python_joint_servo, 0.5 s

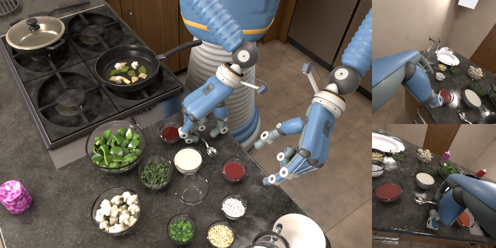R joints 99 -11 47 62 84 75 -43, 802 29 4, 13 5 -99, 54 -84 3, 24, tips 30 40 176, 31 110 178, 11 70 119, -18 64 106. L joints 103 36 43 74 9 -1 -16, 929 229 106, 19 -70 -69, -96 -26 0, 66, tips 27 -11 198, 27 -137 200, 11 -70 118, -18 -65 106. Torso joints 349. Camera 1512 120 907, -64 -14 -76, -21 98 0
right.servo_j([1.733, -0.196, 0.825, 1.088, 1.466, 1.310, -0.754])
right.gripper.move(0.024)
right.move_thumb(0.030, 0.040, 0.176)
right.move_index(0.031, 0.110, 0.178)
right.move_middle(0.011, 0.070, 0.119)
right.move_ring(-0.018, 0.064, 0.106)
left.servo_j([1.803, 0.623, 0.756, 1.299, 0.163, -0.020, -0.286])
left.gripper.move(0.066)
left.move_thumb(0.027, -0.011, 0.198)
left.move_index(0.027, -0.137, 0.200)
left.move_middle(0.011, -0.070, 0.118)
left.move_ring(-0.018, -0.065, 0.106)
torso.move(0.349)

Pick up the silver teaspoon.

right.servo_j([1.711, -0.201, 0.816, 1.071, 1.457, 1.299, -0.752])
right.move_thumb(0.030, 0.040, 0.177)
right.move_middle(0.011, 0.070, 0.120)
left.servo_j([1.801, 0.620, 0.755, 1.292, 0.164, -0.024, -0.285])
left.gripper.move(0.062)
left.move_thumb(0.027, -0.014, 0.198)
left.move_index(0.026, -0.135, 0.200)
left.move_middle(0.011, -0.070, 0.120)
left.move_ring(-0.019, -0.065, 0.107)
